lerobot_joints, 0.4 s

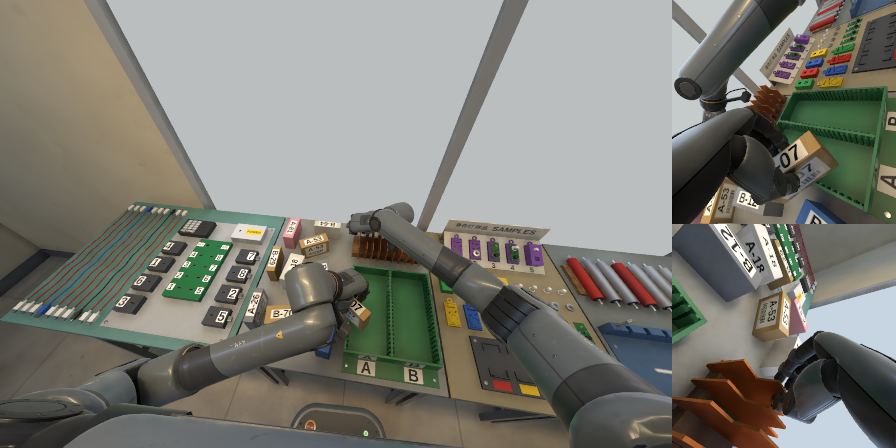R joints 44 25 -50 69 62 -39 -62, 695 -34 110, 50 -3 -86, 6 100 0, 12, tips 17 33 123, 25 61 125, 6 62 125, -13 40 67. L joints 11 34 -57 135 11 -77 30, 376 -11 192, -2 0 -100, -74 67 1, 25, tips 17 -26 123, 25 -68 124, 6 -67 124, -14 -43 56. Torso joints 788. Base. Camera 130 7 743, 68 6 -73, 9 -100 0
{"right_j1.pos": 44.0, "right_j2.pos": 24.6, "right_j3.pos": -49.6, "right_j4.pos": 68.9, "right_j5.pos": 62.2, "right_j6.pos": -39.4, "right_j7.pos": -62.3, "right_grip.pos": 13, "right_thumb_x.pos": 16.5, "right_thumb_y.pos": 32.7, "right_thumb_z.pos": 123.3, "right_index_x.pos": 24.8, "right_index_y.pos": 61.2, "right_index_z.pos": 124.9, "right_middle_x.pos": 5.6, "right_middle_y.pos": 61.5, "right_middle_z.pos": 124.9, "right_ring_x.pos": -13.1, "right_ring_y.pos": 40.3, "right_ring_z.pos": 66.7, "left_j1.pos": 11.3, "left_j2.pos": 33.6, "left_j3.pos": -56.6, "left_j4.pos": 134.7, "left_j5.pos": 11.4, "left_j6.pos": -76.8, "left_j7.pos": 29.9, "left_grip.pos": 26, "left_thumb_x.pos": 17.4, "left_thumb_y.pos": -26.2, "left_thumb_z.pos": 123.3, "left_index_x.pos": 25.4, "left_index_y.pos": -67.8, "left_index_z.pos": 124.0, "left_middle_x.pos": 5.6, "left_middle_y.pos": -67.5, "left_middle_z.pos": 124.0, "left_ring_x.pos": -13.6, "left_ring_y.pos": -43.2, "left_ring_z.pos": 56.2, "t1.pos": 787.7, "forward.pos": 0.0, "left.pos": 0.0, "turn_left.pos": 0.0}

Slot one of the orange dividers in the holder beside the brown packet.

{"right_j1.pos": 44.0, "right_j2.pos": 24.6, "right_j3.pos": -49.6, "right_j4.pos": 69.0, "right_j5.pos": 62.2, "right_j6.pos": -39.4, "right_j7.pos": -62.3, "right_grip.pos": 13, "right_thumb_x.pos": 16.5, "right_thumb_y.pos": 32.3, "right_thumb_z.pos": 124.1, "right_index_x.pos": 24.4, "right_index_y.pos": 61.4, "right_index_z.pos": 124.9, "right_middle_x.pos": 5.6, "right_middle_y.pos": 61.1, "right_middle_z.pos": 125.0, "right_ring_x.pos": -13.1, "right_ring_y.pos": 40.3, "right_ring_z.pos": 67.2, "left_j1.pos": 6.2, "left_j2.pos": 18.0, "left_j3.pos": -68.8, "left_j4.pos": 124.9, "left_j5.pos": -17.5, "left_j6.pos": -88.7, "left_j7.pos": 54.0, "left_grip.pos": 10, "left_thumb_x.pos": 18.8, "left_thumb_y.pos": -38.1, "left_thumb_z.pos": 120.3, "left_index_x.pos": 24.5, "left_index_y.pos": -61.9, "left_index_z.pos": 122.5, "left_middle_x.pos": 5.6, "left_middle_y.pos": -61.6, "left_middle_z.pos": 122.1, "left_ring_x.pos": -13.5, "left_ring_y.pos": -43.3, "left_ring_z.pos": 56.0, "t1.pos": 787.8, "forward.pos": 0.0, "left.pos": 0.0, "turn_left.pos": 0.0}
